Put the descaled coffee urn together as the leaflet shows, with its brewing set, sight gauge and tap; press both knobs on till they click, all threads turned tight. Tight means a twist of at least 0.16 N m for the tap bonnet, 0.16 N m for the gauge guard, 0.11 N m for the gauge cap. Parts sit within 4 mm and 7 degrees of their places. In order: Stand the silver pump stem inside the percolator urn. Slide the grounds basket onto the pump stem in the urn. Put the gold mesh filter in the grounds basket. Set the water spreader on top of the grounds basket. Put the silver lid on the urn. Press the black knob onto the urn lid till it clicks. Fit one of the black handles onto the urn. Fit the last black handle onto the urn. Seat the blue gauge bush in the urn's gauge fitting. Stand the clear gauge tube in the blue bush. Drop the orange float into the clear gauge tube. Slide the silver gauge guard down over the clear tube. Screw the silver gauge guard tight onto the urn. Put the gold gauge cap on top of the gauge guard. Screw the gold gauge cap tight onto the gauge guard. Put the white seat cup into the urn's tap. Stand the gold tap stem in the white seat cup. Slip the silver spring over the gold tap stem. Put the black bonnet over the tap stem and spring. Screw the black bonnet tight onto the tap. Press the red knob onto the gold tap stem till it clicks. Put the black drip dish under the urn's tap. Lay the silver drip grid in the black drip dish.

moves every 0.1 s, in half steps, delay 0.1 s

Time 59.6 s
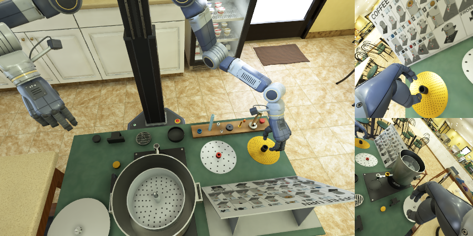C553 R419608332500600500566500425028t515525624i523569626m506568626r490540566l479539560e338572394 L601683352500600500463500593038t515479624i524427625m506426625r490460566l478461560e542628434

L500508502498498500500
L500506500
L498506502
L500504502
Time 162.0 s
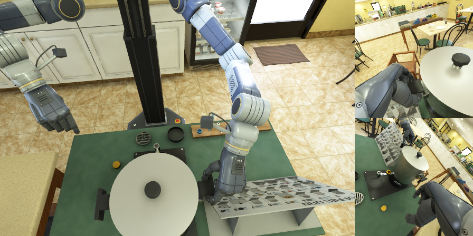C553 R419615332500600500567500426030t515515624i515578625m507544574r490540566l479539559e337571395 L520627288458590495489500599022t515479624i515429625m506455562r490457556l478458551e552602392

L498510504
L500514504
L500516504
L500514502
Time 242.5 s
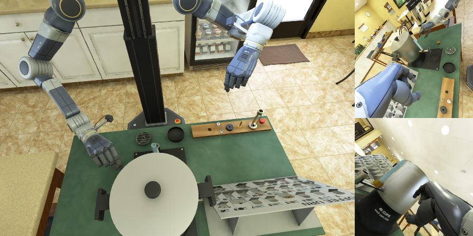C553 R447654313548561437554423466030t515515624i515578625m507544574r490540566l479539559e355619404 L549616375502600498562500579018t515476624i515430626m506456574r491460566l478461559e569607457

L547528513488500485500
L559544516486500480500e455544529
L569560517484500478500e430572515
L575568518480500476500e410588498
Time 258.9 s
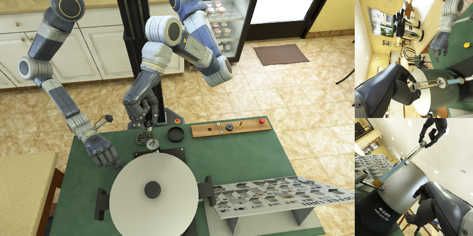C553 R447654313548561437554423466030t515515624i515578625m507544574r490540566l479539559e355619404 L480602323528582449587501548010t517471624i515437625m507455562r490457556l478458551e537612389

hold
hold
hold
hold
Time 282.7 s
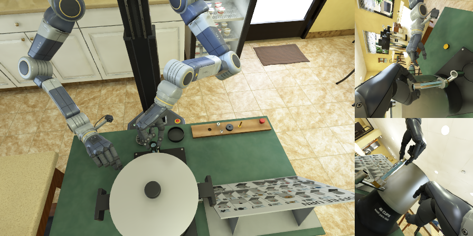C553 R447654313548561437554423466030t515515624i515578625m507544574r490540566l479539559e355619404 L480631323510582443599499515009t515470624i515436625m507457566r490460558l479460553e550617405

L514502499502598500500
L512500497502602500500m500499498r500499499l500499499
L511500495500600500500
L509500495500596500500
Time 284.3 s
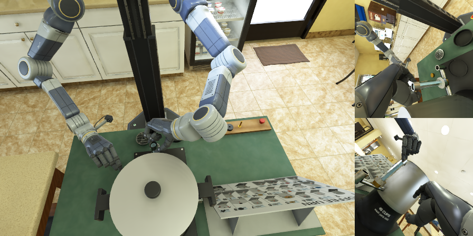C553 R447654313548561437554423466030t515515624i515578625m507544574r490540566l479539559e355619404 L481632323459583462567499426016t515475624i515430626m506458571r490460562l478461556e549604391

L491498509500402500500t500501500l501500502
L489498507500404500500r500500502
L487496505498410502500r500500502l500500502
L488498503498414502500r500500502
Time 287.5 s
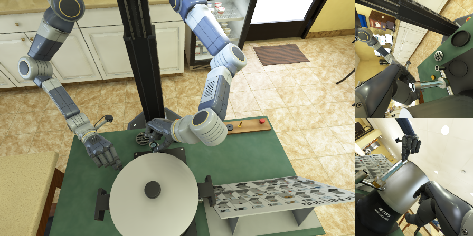C553 R447654313548561437554423466030t515515624i515578625m507544574r490540566l479539559e355619404 L481632323449581473546500411009t515470624i515436625m506455563r490457556l478458551e542596382

hold
Lt500493498i501510497
Lt500498499i500503499
Lt500501500i500499500
Lt500502500i500498500
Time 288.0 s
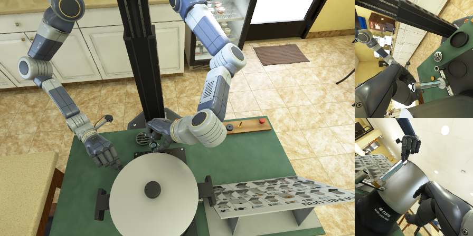C553 R447654313548561437554423466030t515515624i515578625m507544574r490540566l479539559e355619404 L482632323449582474545500411012t515472624i515435625m506456563r490457556l478458551e542596381

L502498502t500503500i500497500
Lt500503500i500497500
Lt500501500
Lt500501500i500498500m500501504r500502502l500501501
L500500504500492500500m500500506r500502506l501502505
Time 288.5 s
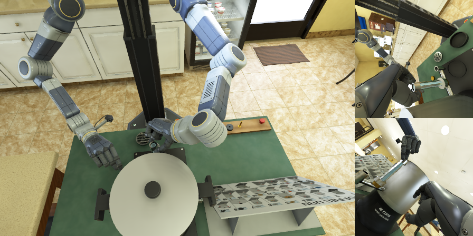C553 R447654313548561437554423466030t515515624i515578625m507544574r490540566l479539559e355619404 L482631323449582474545500411016t515474624i515431626m506456563r490457556l478458551e542595381

L497500506500458500500t500501501m500500506r500500505l500501504e538528538
L497500510500424500500t500501501m500500502r500500503l501502504
L497498512500408500500m500501504r500500502l501502503
L493496509500402500500t500501500m500501504r500500502l501501503e542552581
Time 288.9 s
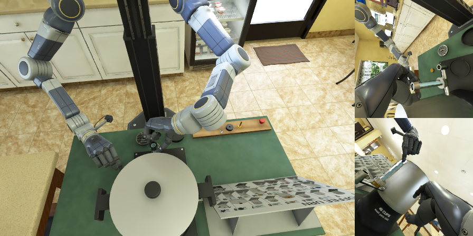C553 R447654313548561437554423466030t515515624i515578625m507544574r490540566l479539559e355619404 L482632323464583457576499435017t515476624i515430626m506456569r490459561l478461556e549602390

L489498507498404502500r500500502e529538565
L487498505498410502500m500500502r500500502
L487496505498416502500m500499502r500500502l500500501
L490496503498418502500l500500501
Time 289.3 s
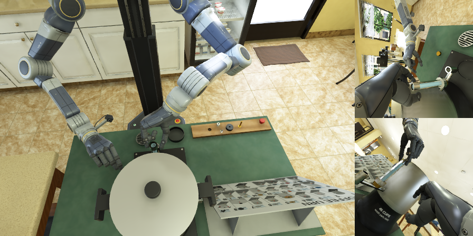C553 R447654313548561437554423466030t515515624i515578625m507544574r490540566l479539559e355619404 L481632323505582444600499507018t515476624i515430626m506457573r490459565l479461558e555611404

L490498501498416502500r500501501l500500501
L490496497498414500500r500501501
L490496495500404500500
L493498493500394500500t500497500i500503500
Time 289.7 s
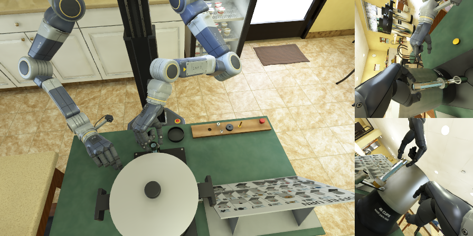C553 R447654313548561437554423466030t515515624i515578625m507544574r490540566l479539559e355619404 L480631323534582454581500559018t515476624i515430626m506456574r490460566l478461559e547616401

L494498495498422498500t500495500i500505500
L496496500496468498500t500495500i500506500
Lt500495500i500506500
Lt500498499i500502499
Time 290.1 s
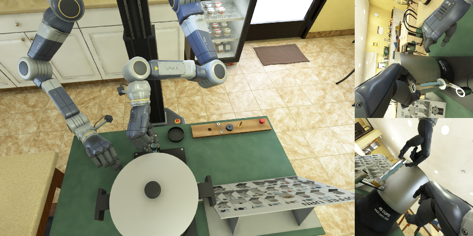C553 R447654313548561437553423466030t515515624i515578625m507544574r490540566l479539559e355619404 L480631323550582473548500588012t515472625i515435626m506456574r490460566l479461559e532617391

Lt501494498i501506498m500500498r500500499l500499499
L502500502t501490497i502512496m500500497r500500497l501500497
Lt501489497i502513496m500500497l501499497
L502498504500502500500t501489497m500500497r500500497
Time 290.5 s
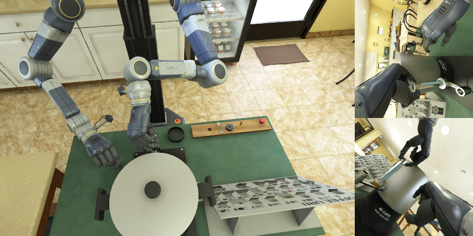C553 R447654313548561437554423466030t515515624i515578625m507544574r490540566l479539559e355619404 L480631323550582472548500588010t515471624i515436625m507456572r490460563l479461557e532617391

L505500507502538500500m500500497r500500497l501499498
L507500511502584498500m500500497l500500498e582502557
L511500511500600500500m500500497r500500497l500500498e594490562
L511500509500594502500e583476549
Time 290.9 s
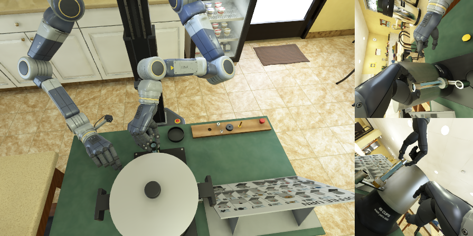C553 R447654313548561437553423466030t515515624i515578625m507544574r490540566l479539559e355619404 L480632323537582456578498562009t515470624i515436625m507456568r490460561l479460555e541617397

L509500507500588502500m500500497r500499497l500499498e567466531
L510500505500584500500e549462513
L512500503502582500500i502513496m500500497r500499498l500499498e527466495
L512500501502586500500
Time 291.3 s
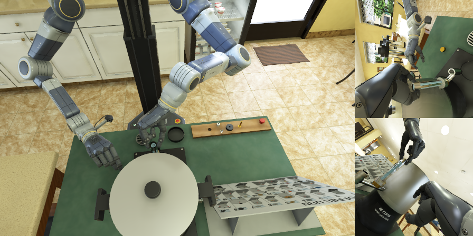C553 R447654313548561437554423466030t515515624i515578625m507544574r490540566l479539559e355619404 L481632323498582443600499494009t515470623i515435625m507456565r490459558l478459552e556609404

L512500499502592502500
L512500497502596502500t500491498m500499499r500499499l500499499
L510500497500596500500
L509500495500594500500
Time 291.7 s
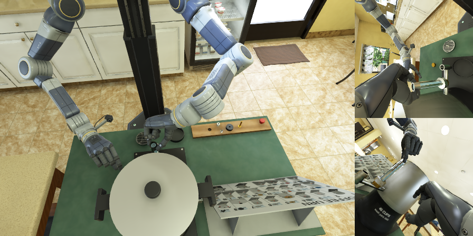C553 R447654313548561437554423466030t515515624i515578625m507544574r490540566l479539559e355619404 L481632323465582455578500438009t515470624i515435625m507455563r490459557l478458551e553604395

L506498497500574500500t500495499i501507498e438440421
L502498500500538500500t500499500i500501500
Lt500501500i500498500m500501500
L502498504t500502500i500497500
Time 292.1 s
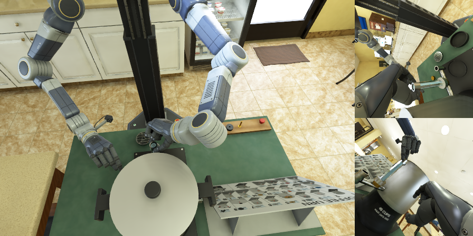C553 R447654313548561437554423466030t515515624i515578625m507544574r490540566l479539559e355619404 L482632323449582474545500411011t515471624i515434625m507455563r490458556l478458551e543594381

Lt500503500i500497500
L500498502i500498500
Lm500500502r500501501l500501501
Lt500502500i500499500m500501506r500501504l500502503
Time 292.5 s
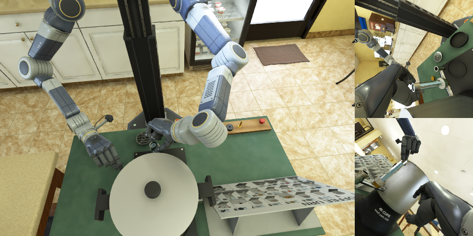C553 R447654313548561437554423466030t515515624i515578625m507544574r490540566l479539559e355619404 L482632323449582474545500411015t514474624i515431625m507456563r490458556l478458551e543594381

L500500504500482500500l501502505
L497500508500446500500m499500506r500501507l501501503
L497500512500418500500t501501500m499500505l501502503e562554577
L495496512500408500500m500500505r500500504l501502503e556548580
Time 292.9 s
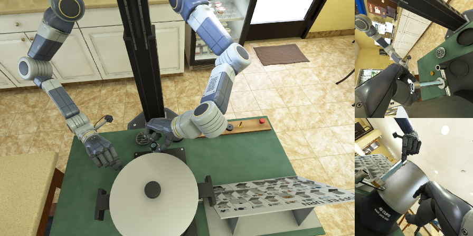C553 R447654313548561437554423466030t515515624i515578625m507544574r490540566l479539559e355619404 L481632323458582462567499426016t514475624i515430625m506457570r490460563l479460555e547598386

L493496509500406500500m500500502e541540573
L489498507498408502500m500499502r500500501e526530557
L487498505498416502500l500499501
L488498503500422502500
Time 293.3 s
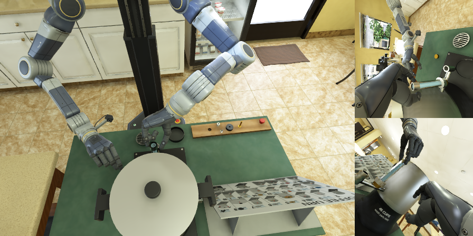C553 R447654313548561437554423466030t515515624i515578625m507544574r490540566l479539559e355619404 L481632324493582444599499486017t515475624i515430625m506457574r490460565l479462558e557607402

L490498501500422502500
L490498501498420500500l500500501
L490498499498418500500l500500501
L490498495498408500500
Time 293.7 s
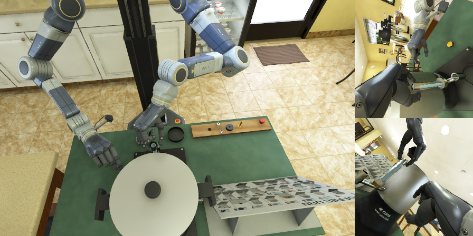C553 R447654313548561437554423466030t515515624i515578625m507544574r490540566l479539559e355619404 L480632323529582451586500551017t515476624i515430625m506456574r490460566l479461559e550613400

L491500493500396498500i500501500
L494498497498420498500t500496500i500505500
L496496502498464498500
Li500505500
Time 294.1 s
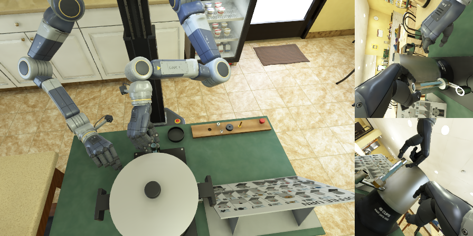C553 R447654313548561437553423466030t515515624i515578625m507544574r490540566l479539559e355619404 L479631323550582473548500588013t515473624i515434625m506456574r490460566l479461560e534615390

Lt500502500i500505500
L504500502500500500500t500498499i500503499
Lt500493499i501508498m500500498r500499498l500499498
Lt501488497i502512496m500500497r500500497l501500497
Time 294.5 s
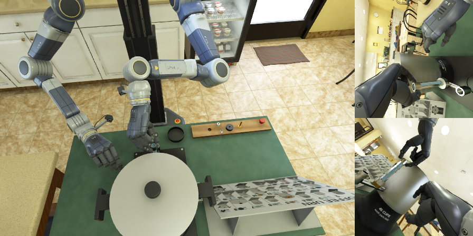C553 R447654313548561437554423466030t515515624i515578625m507544574r490540566l479539559e355619404 L480631323550582473548500588011t515472624i515435625m506456574r490460565l479461560e534615390

L502500504m500500497l501500497
L503500506500534500500t501489497i502512496m500500497r500500497l501500497
L507502511500582500500m500500497r500500497e586502557
L511500511500600500500m500500497l500500498
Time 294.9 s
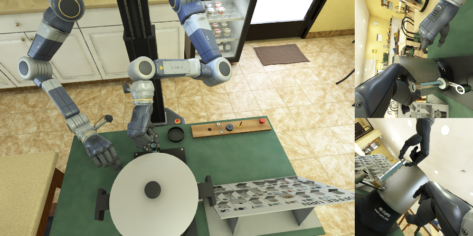C553 R447654313548561437553423466030t515515624i515578625m507544574r490540566l479539559e355619404 L480632323541582460571499571009t515471624i515437625m506456570r491460561l479461555e542615396

L511500509500592500500m500500497r499500497l500500498
L509502507502584502500
L510502505502580502500m500500497r500499497l500499498
L512500503500578500500
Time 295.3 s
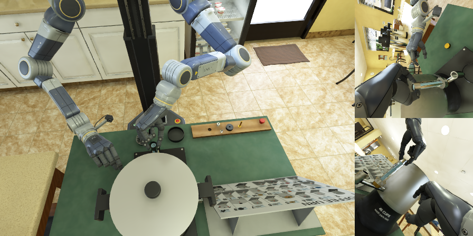C553 R447654313548561437554423466030t515515624i515578625m507544574r490540566l479539559e355619404 L481632323512582444598499520009t515470623i515436625m506456567r490460559l479461553e555610403

L512500501500578500500m500500497
L512500499502584500500r499499499l500499499
L510500499502590500500
L510500497502592500500t501491498m500499499r499499499l500499499
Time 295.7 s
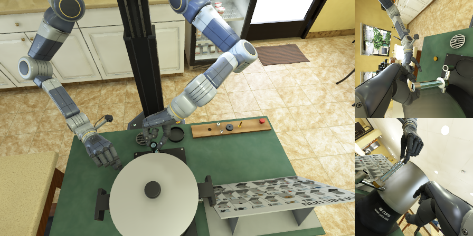C553 R447654313548561437554423466030t515515624i515578625m507544574r490540566l479539559e355619404 L481632323474582449588499453009t515469623i515435625m507456564r490459557l478459552e556603397

L509502495500594500500
L507500495500590500500e427440412
L504498498502558500500r500498499
hold
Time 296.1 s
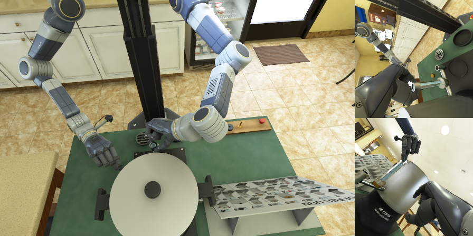C553 R447654313548561437554423466030t515515624i515578625m507544574r490540566l479539559e355619404 L482632323450582472549500413009t515470624i515435625m507455563r490458556l478458551e546595384

hold
hold
Lt501494499i501507499
Lt500499500i500501500
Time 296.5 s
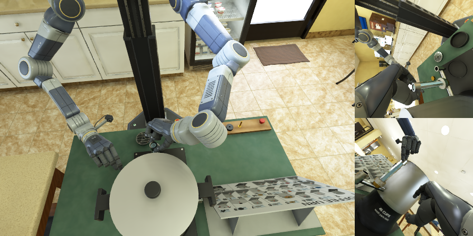C553 R447654313548561437554423466030t515515624i515578625m507544574r490540566l479539559e355619404 L482632323449582474546500411010t515471624i515436625m507455563r490457555l478458551e543593381

L502500502500502500500t500501500i500498500
Lt500502500i500497500
Lt500503500
hold
Lt500502500i500499500m500501504r500502504l500501503
Lt500502500i500498500m500501506
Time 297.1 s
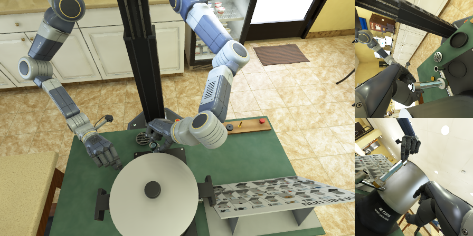C553 R447654313548561437554423466030t515515624i515578625m507544574r490540566l479539559e355619404 L482632323449582475545500411015t515474624i515432625m507455563r490457556l478458551e543592381

L500498504m500500506r500502507l501502506
Lm500500504r500500504
L500500504500482500500t500501500m500499503r500500504l500500503
L497500506500446498500m500500502l500500502
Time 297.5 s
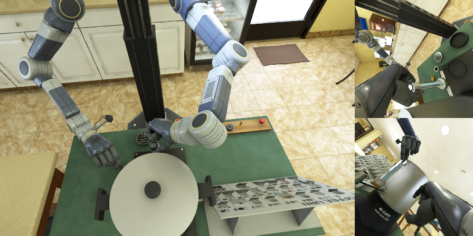C553 R447654313548561437554423466030t515515624i515578625m507544574r490540566l479539559e355619404 L482632323449582474546500411017t515475624i515430625m507456570r490459563l479461557e545594382

L497500510498418498500m500500502r500500502e566548577
L495496512498408500500m500500502r500500502e562544583
L493496509498408502500l501500501e547536573
L491498507500410502500m500500502r500501501e533522554
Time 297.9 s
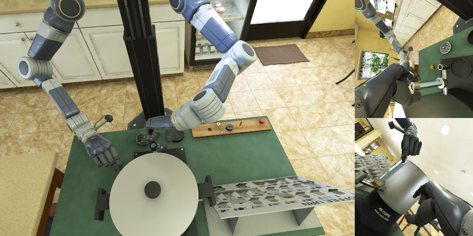C553 R447653313548561437554423466030t515515624i515578625m507544574r490540566l479539559e355619404 L482632323470583452584499446018t515476624i515430625m507456572r490459565l478461559e555601395

L489498505500418502500
L490498503498424502500
L490498503498426500500
L490498501498424500500
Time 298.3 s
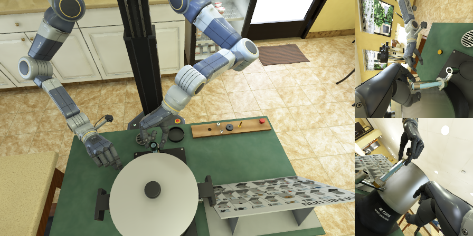C553 R447654313548561437554423466030t515515624i515578625m507544574r490540566l479539559e355619404 L481632323508582444599499513018t515476624i515430625m507456574r490460566l479461559e559605402

L490498499498422500500
L490498495498412500500
L491498493500398500500
L492498495500410500500t500496500i500505500
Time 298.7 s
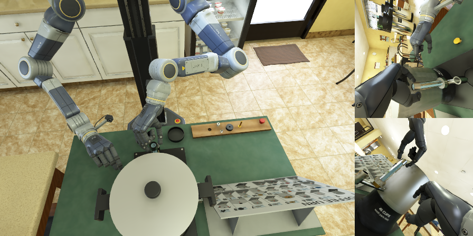C553 R447654313548561437554423466030t515515624i515578625m507544574r490540566l479539559e355619404 L480632323535582455579500561018t515476624i515430625m507456574r490460566l479461559e549611397

L496498500498452498500
L502498502498484498500i500505500
Lt500497500i500505500
Lt500498500i500503499
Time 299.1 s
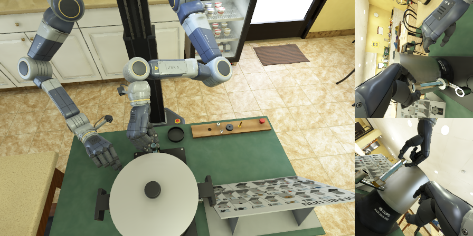C553 R447654313548561437554423466030t515515624i515578625m507544574r490540566l479539559e355619404 L480632323550582473547500588012t515473624i515435626m507456574r490460566l479461559e535612388

Lt501494498i501508497m500500498r500500498l500500498
Lt501490497i502513496m500500497r500500497
Lt501490497m500500497r500500497l501500497
L503500506500522500500t501489498m500500497r500500497
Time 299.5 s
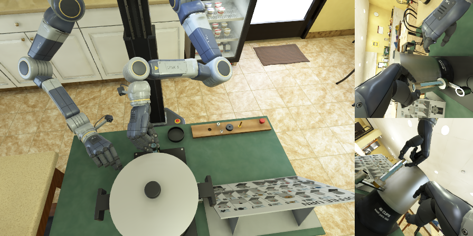C553 R447654313548561437554423466030t515515624i515578625m507544574r490540566l479539559e355619404 L480632323550582473547500588010t515471624i515436625m507456572r490460564l479461558e535612388

L507500509502568500500m500500497r500500497l501500498e575498548
L509500511500596500500m500500497r500500497l500500498e600486565
L511500511500594500500t500490497m500500497r500500497l500500498
L511500507500586502500
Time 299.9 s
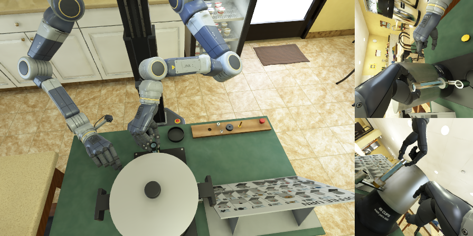C553 R447654313548561437553423466030t515515624i515578625m507544574r490540566l479539559e355619404 L480632323536582455579499561009t516470624i515436625m507456568r490460561l479461555e548611397

L510502505502580502500m500500497r500499497l500499498
L510500505500574502500
L510500503500572500500i502513496m500500497l500499498
L510500499502574500500
